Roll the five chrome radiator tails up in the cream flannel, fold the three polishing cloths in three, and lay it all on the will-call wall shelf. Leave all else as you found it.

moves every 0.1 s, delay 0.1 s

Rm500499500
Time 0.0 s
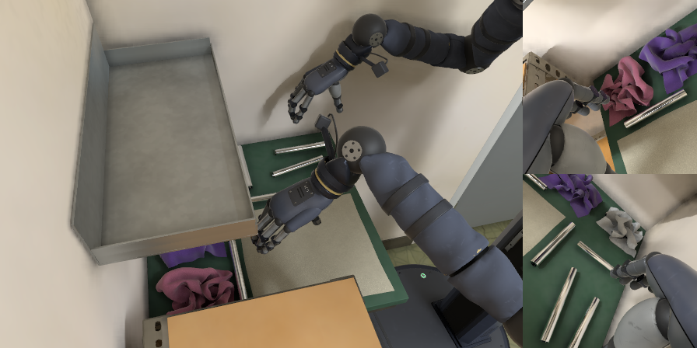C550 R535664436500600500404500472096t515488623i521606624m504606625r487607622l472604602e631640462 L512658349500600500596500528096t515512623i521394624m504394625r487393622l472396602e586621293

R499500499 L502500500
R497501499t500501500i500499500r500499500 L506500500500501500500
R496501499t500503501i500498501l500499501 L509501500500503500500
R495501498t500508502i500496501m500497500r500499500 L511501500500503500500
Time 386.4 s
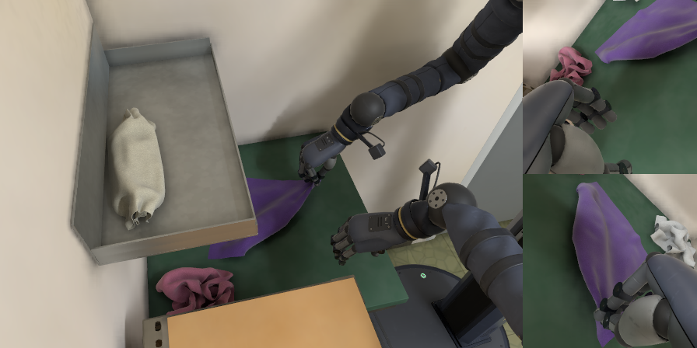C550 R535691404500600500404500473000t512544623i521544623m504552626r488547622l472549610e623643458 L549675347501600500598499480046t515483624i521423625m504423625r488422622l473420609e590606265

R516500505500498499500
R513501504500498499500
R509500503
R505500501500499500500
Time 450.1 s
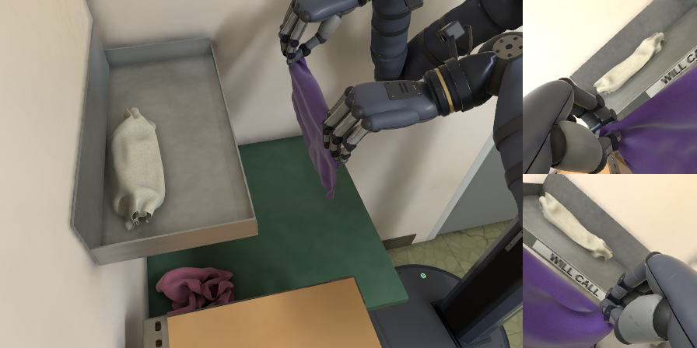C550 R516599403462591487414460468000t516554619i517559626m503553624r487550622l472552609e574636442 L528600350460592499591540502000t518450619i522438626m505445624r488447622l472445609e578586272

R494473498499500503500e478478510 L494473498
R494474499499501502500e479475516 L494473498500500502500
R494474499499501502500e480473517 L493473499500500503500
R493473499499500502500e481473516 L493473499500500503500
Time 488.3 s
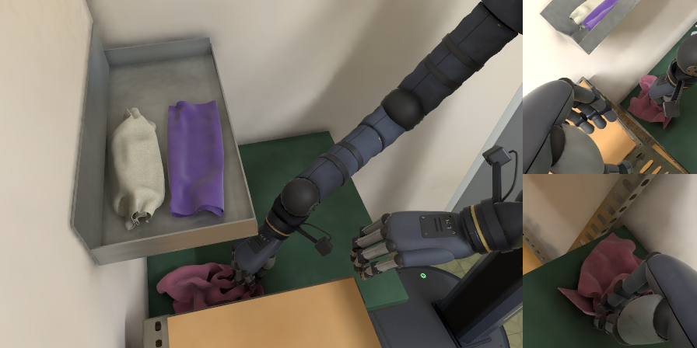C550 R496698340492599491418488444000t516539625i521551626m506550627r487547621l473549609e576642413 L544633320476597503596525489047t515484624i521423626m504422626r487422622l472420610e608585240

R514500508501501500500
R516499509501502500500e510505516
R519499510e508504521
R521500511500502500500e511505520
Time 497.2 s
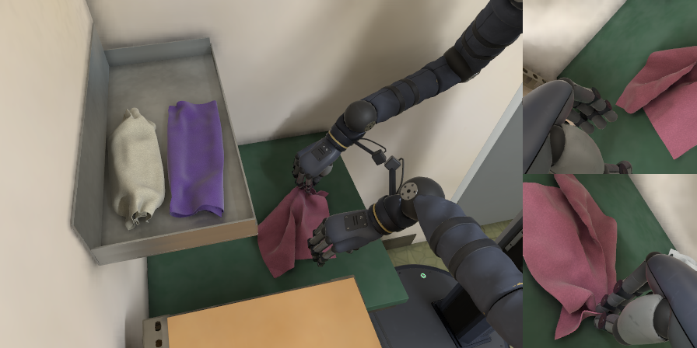C550 R529699405486599507417491445000t515539625i520552626m506550627r487547621l473550609e623643458 L537680350495600499600505498047t515484624i521423626m504422626r487422622l472420610e587612275

Rt501500499i503501499m500503499r500505500l500505500
Rt500491500i502511500m500510499r500508500l500507500
R499500500501500501500t500496500i501503499m500504500r500503500l500503500
Rt500491500i500508500m500508500r500509500l500507500
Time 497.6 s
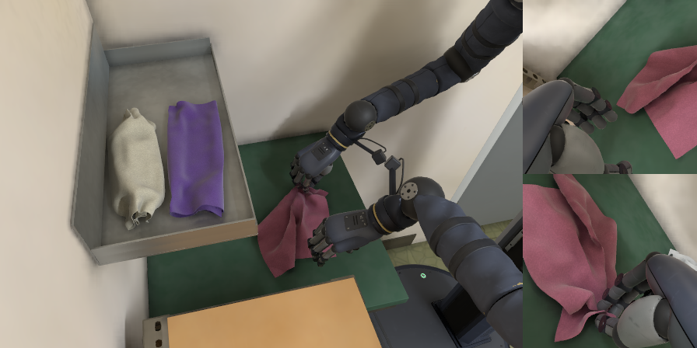C550 R529698405486599507417491445004t515538624i521557626m504556625r487556621l472558609e623643458 L537680350495600499600505498047t515484624i521423626m504422626r487422622l472420610e587612275

R500499499500500500500t500497500i499501499m500503500r500504500
Rt500493500i499506500m500506500r500507500l500508500
Rt500497500i500503500m500503500r500503500l500504500
R499500500t500494500i500506500m500506500r500506500l500506500
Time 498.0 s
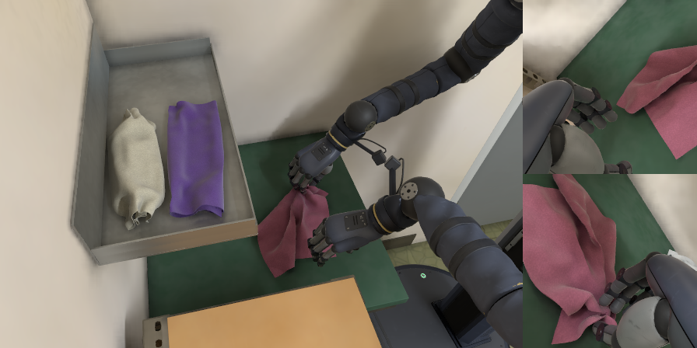C550 R529698405485599507417491445018t515531624i521563625m504563625r487564622l472565609e623644457 L537680350494600499600505498047t515484624i521423626m504422626r487422622l472420610e587612275

R499499500t500497500i500503500m500503500r500503500l500503500
R500495500500501500500t500495500i500505500m500505500r500505500l500505500
R501491500499502499500i500503500
R502490499499502499500t500496500i500504500m500504500r500504500l500504500
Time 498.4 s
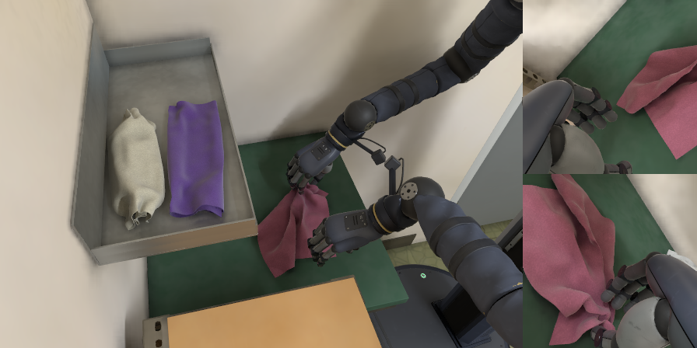C550 R529697405485599507416491446028t515525624i521569625m504569625r487569622l472571609e623644457 L537680350495600499600505498047t515484624i521423626m504422626r487422622l472420610e587612275

R501489499499502499500t500496500i500503500m500503500r500503500l500503500
R501489500499502499500t500496500i500503500m500503500r500503500l500503500
R501490500498502499500t500497500i500503500m500503500r500503500l500503500
R504493497498503499500t500498500i500502500
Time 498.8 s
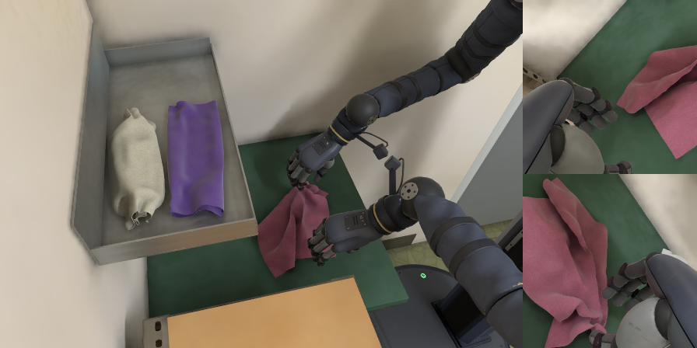C550 R529692405487599506415492449038t515521624i521573625m504573625r487574622l472575609e624643457 L537680350494600499600505498047t515484624i521423626m504422626r487422622l472420610e587612275

R507495495498504498500t500498500i500502500m500502500r500502500l500502500 L500500500
R509495494498504498500
R509496494498503498500t500498500i500501500m500501500r500501500l501502500
R509497494498503498500i500501500
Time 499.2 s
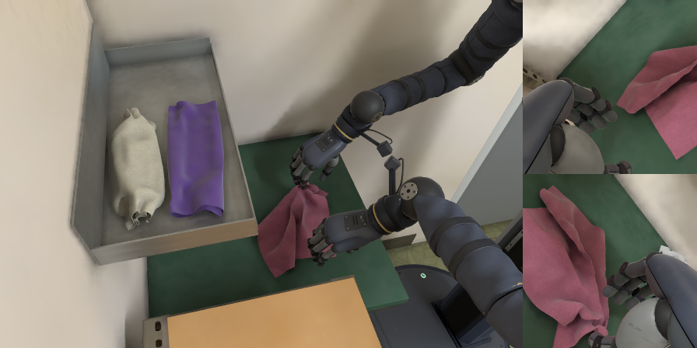C550 R532690403489599503412492454042t515518624i521576625m504576625r487576622l472578610e626644455 L537680350495600499600505498047t515484624i521423626m504422626r487422622l472420610e587612275

R508497496498503498500l500501500
R505497497499502499500
hold
hold
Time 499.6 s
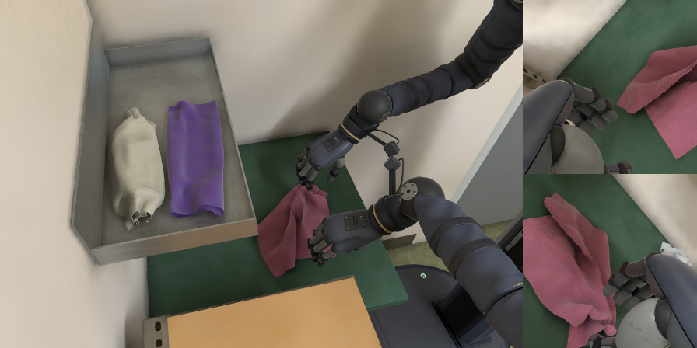C550 R536688401492600501410493457044t515517624i521577625m504576625r487577622l472579610e629645453 L537680350495600499600505498047t515484624i521423626m504422626r487422622l472420610e587612275

hold
R500500501499500500500 L500502502
L500504503500501500500
R500500501 L501506505500503500500
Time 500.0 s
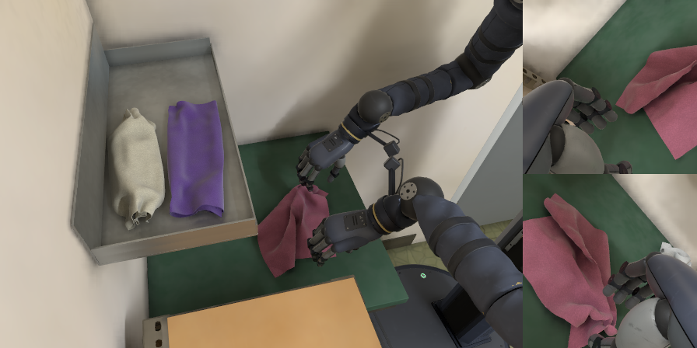C550 R536688401492600500410493458044t515517624i521577625m504576625r487577622l472579610e629645453 L537680351495600500600505498047t515484624i521423626m504422626r487422622l472420610e587612275

R500500501m500501500r500501500 L501507507500504500500
R499499501499500499500 L501509508500505500500
R499499502 L501511510501506500500
L501511511501506500500e498501507
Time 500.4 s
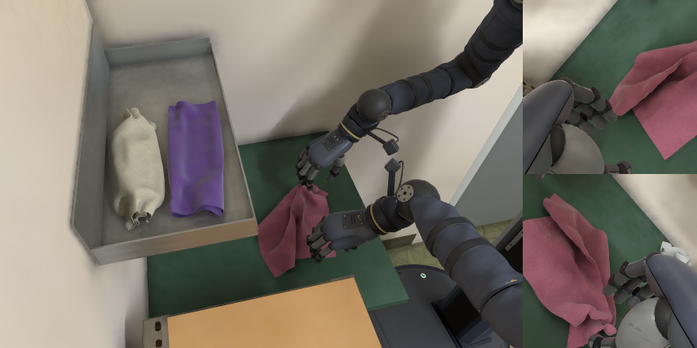C550 R535688401493600499410493458045t515517624i521577625m504577625r487577622l472579610e629645454 L537684354495600500599505491047t515484624i521423626m504422626r487422622l472420610e587614277

R500500502499500500500 L501511510500506500500
R500499502 L500510509500506500500
R500499502499500499500t500499500i500501500l500501500 L501511510500505500500
R500499502 L501511510500505500500
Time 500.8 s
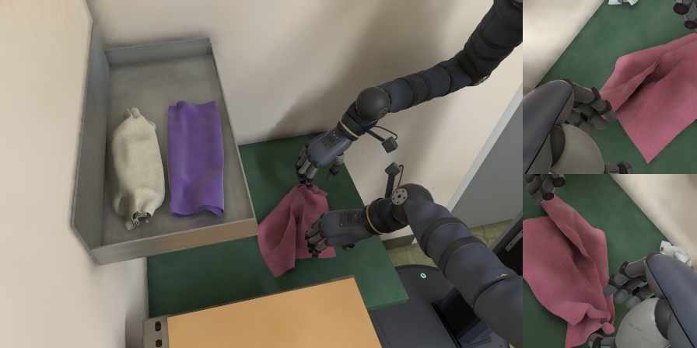C550 R535688402493600498410493458045t515517624i521577625m504577625r487578622l472579610e629644455 L538689359495600501598505482047t515484624i521423626m504422626r487422622l472420610e587615280

R499499502499500500500 L501512508500505500500
R499499502499500500500 L500513506501504500500
R500499502499500499500 L499513504
R500499501 L499512501
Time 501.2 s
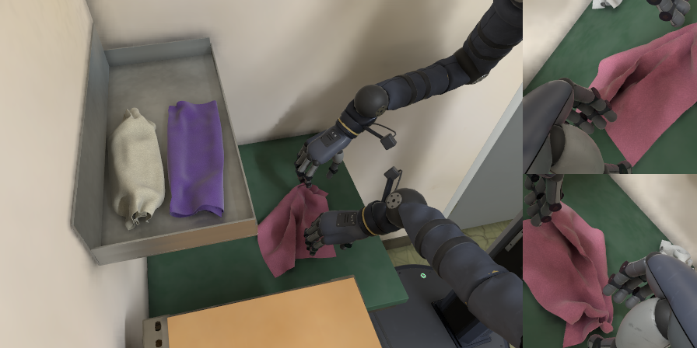C550 R535688403494600497410493458046t514516624i521577625m504577625r487578622l472580610e628643456 L538695362495600502597505476047t515484624i521423626m504422626r487422622l472420610e587617283

R499500501499500500500 L499511501500501500500
L499509501
R500500501 L499506500
L500503500
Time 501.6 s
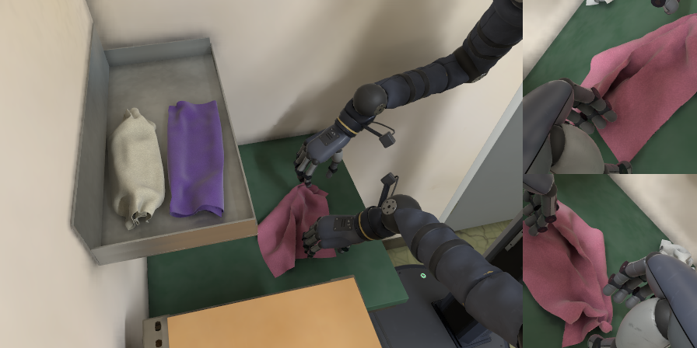C550 R535688403494600496410493458046t514516624i521577625m504577625r487578622l472580610e628643457 L537699363495600502597505475047t515484624i521423626m504422626r487422622l472420610e588619285

Le498498501
hold
hold
hold
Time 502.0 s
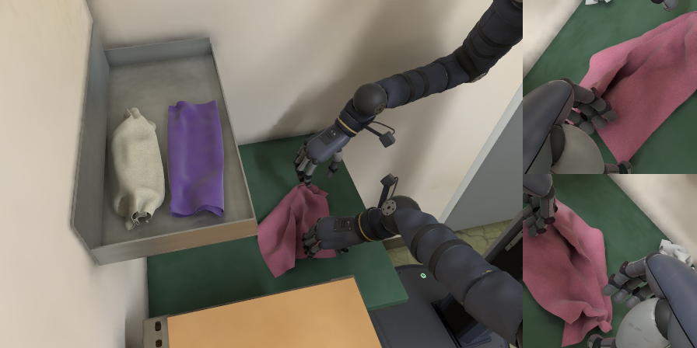C550 R535687404494600496410493458046t514516624i521577625m504577625r487578622l472580610e628643457 L537700363495600502597505475047t515484624i521423626m504422626r487422622l472420610e588619285

hold
hold
L499499499
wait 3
L501501501
L501503501
L501503500
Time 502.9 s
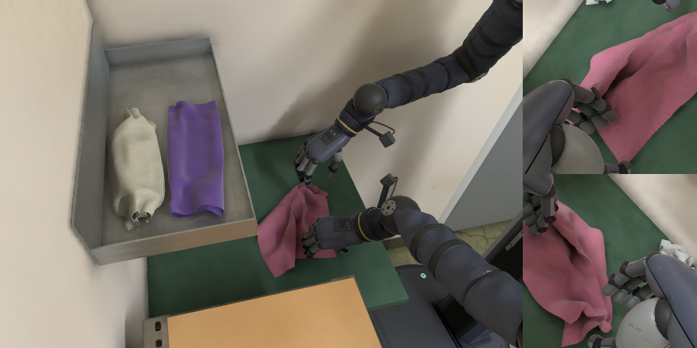C550 R535687404494600496410493458046t514516624i521577625m504577625r487578622l472580610e628643457 L537699362495600502597505475047t515484624i521423626m504422626r487422622l472420610e587619285

L501503500
hold
hold
hold
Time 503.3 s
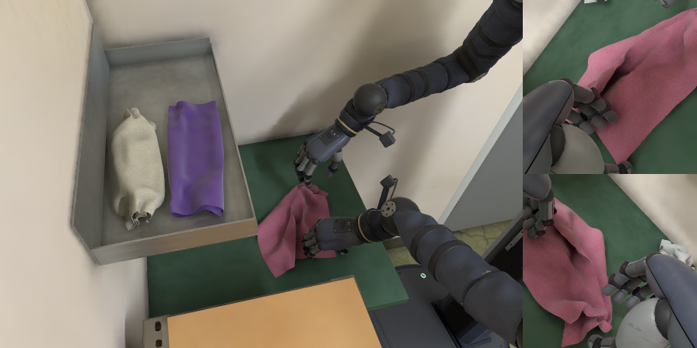C550 R535687404494600496410493458046t514516624i521577625m504577625r487578622l472580610e628643457 L537701363495600502597505475047t515484624i521423626m504422626r487422622l472420610e588620286

L500501500
L500502500
L500503500
L500503500
L500504500
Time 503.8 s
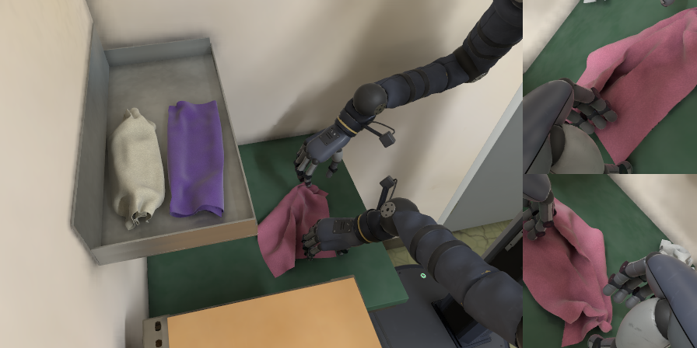C550 R535687404494600496410493458046t514516624i521577625m504577625r487578622l472580610e628643457 L537701363495600502597505475047t515484624i521423626m504422626r487422622l472420610e588620286

hold
R500500500
hold
L500504499499500501500t502500501
hold
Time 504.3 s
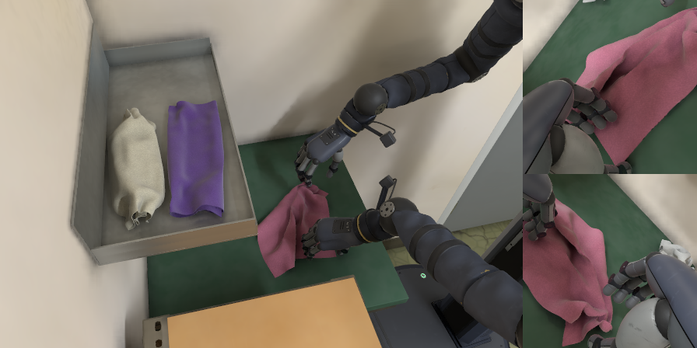C550 R535687404494600496410493458046t514516624i521577625m504577625r487578622l472580610e628643457 L537701363496600502597505475047t514485624i521423626m504422626r487422622l472420610e588620286

hold
Lt502499500
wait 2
Lt501497500i500501500m500501500r500507500l500507500
L500504499t501491499i500505499m500503499
L499504499t502482497i499509498m500505498
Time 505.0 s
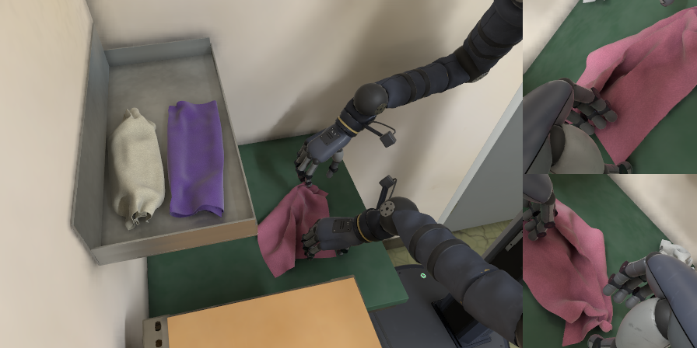C550 R535687404494600496410493458046t514516624i521577625m504577625r487578622l472580610e628643457 L537701363495600501597505475047t514484624i521423625m504423626r487425622l472423610e588620287

L498504500t503471493i499514497m500508498
L496504500t503470493i499512498m500507499r500502500l500502500
Lt503474490i500514497m500510498r500504500l500504500
L499502500t501484493i500512497m500510498r500507500l500507500
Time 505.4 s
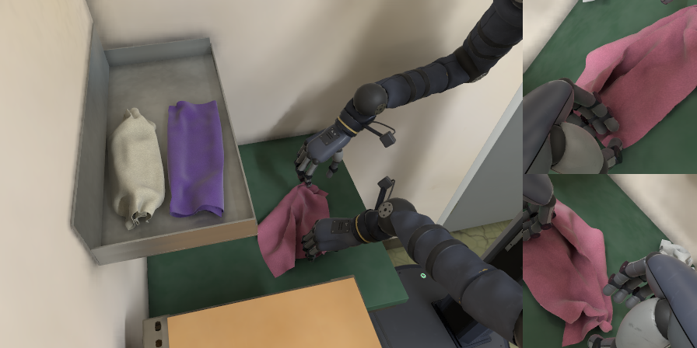C550 R535687404494600496410493458046t514516624i521577625m504577625r487578622l472580610e628643457 L536702363495600501597505475007t517457618i520438623m504431623r487429622l472427610e588621287

L499503500t500492497m500509499r500507500l500507500
L499503500t500494499i500508498m500507500r500506500l501506500
L500500500t498519509i500494504m500497503r500501500l501501500
Lt499512506i500496502m500498502r500503500l500503500
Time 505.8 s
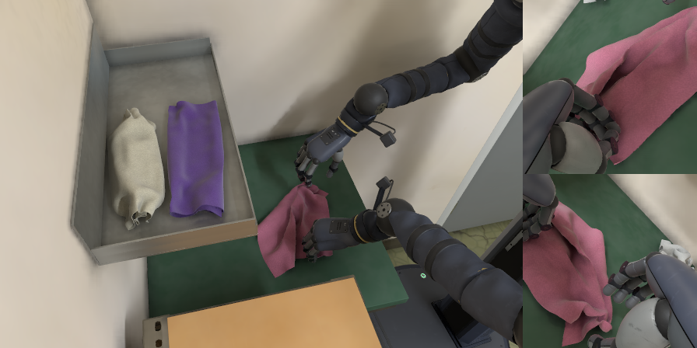C550 R535687404494600496410493458046t514516624i521577625m504577625r487578622l472580610e628643457 L535702363494600501597506475000t517451617i521442623m504439623r487437622l472435610e588621288

Lt500497500i500503499m500502500r500504500l500504500
Lt503478490i500511496m501507498r500505500l500505500
Lt503478490
Lt499516505i500494503m500498502r500499500l500499500
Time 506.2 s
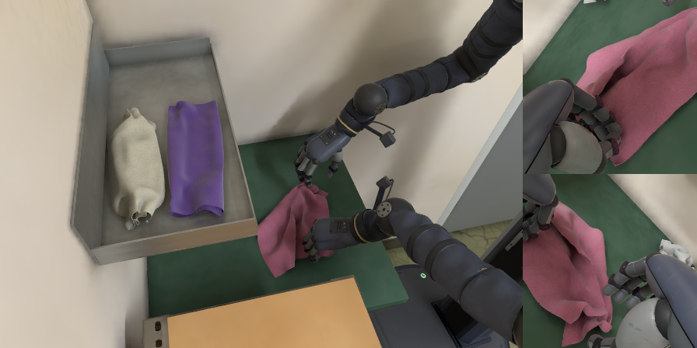C550 R535687404494600496410493458046t514516624i521577625m504577625r487578622l472580610e628643457 L535702363494600501597506475000t516451619i521443623m504441623r487441622l472439610e588621288

Lt499519506i500492503m499493503r500495500l500494500
Li500492503m499494503
Lt500511503i500491502m500495502
Lt500508502i500496501m500499501r500501500l500502500
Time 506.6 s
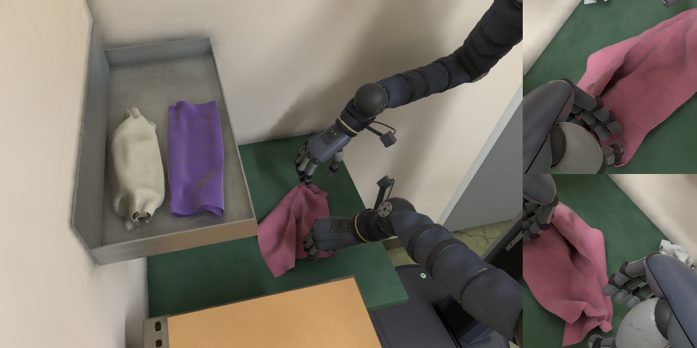C550 R535687404494600496410493458046t514516624i521577625m504577625r487578622l472580610e628643457 L536702363494600501597506475009t515462623i521439625m504438625r487437622l472434610e588621287

L500501499t500501501i500501500m501500500r500507500l500508500
L501498499t501495499i500506499m500502499
L501495499t501496499r500504500l500504500
L500492500t500501500i500502499m500501500r500499500l500498500
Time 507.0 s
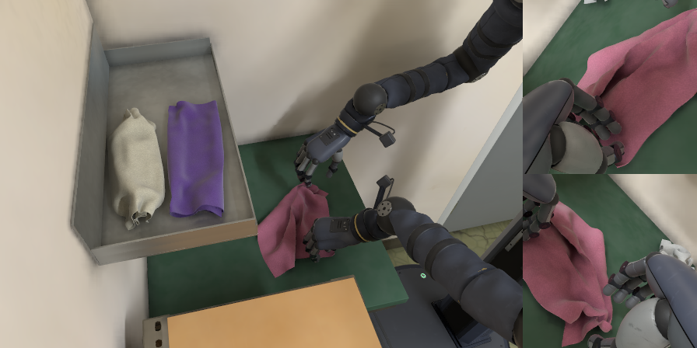C550 R535687404494600496410493458046t514516624i521577625m504577625r487578622l472580610e628643457 L536701363495600501597505475006t515461623i521441625m504439625r487443622l472441610e588620287

L500493500t499511501i500493500m500495500r500491500l500491500
L499497500500500499500t499510502i500494501m500497501r500494500l500495500
Lt500512501i500491501m500493500r500491500l501493500
L498499500t500504500i500497500m500498500r500497500l500497500
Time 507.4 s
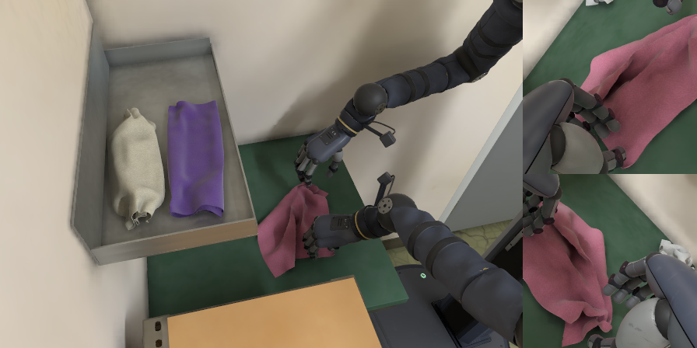C550 R535687404494600496410493458046t514516624i521577625m504577625r487578622l472580610e628643457 L535699363495600501597505475018t515469624i521436625m504436625r487437622l472435610e587619286

Lt500507500i500493500m500494500r500492500l500492499
L499499499500500499500t500502500i500498500m500498500r500498500l500497499
Lt500507500i500493500m500493500r500493500l500492500
L499500500t500502500i500499500m500498500r500499500l500499500
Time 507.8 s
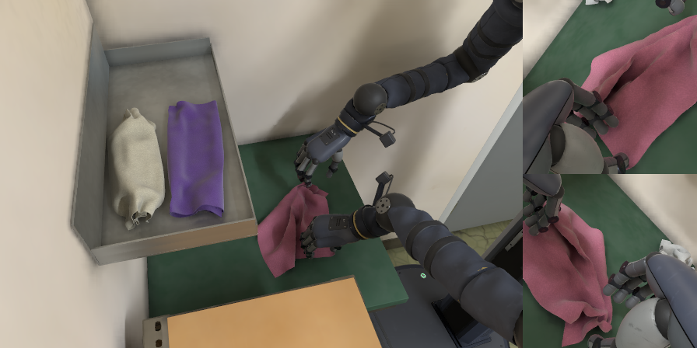C550 R535687404494600496410493458046t514516624i521577625m504577625r487578622l472580610e628643457 L535699363496600501597504475030t515475624i521431625m504431625r487430622l472429609e587619286

L499500500t500507500i500493500m500493500r500493500l500493500
L499500500500501499500t500501500i500499500m500499500r500498500l500499500
Lt500507500i500493500m500493500r500493500l500493500
L499499500l500495500
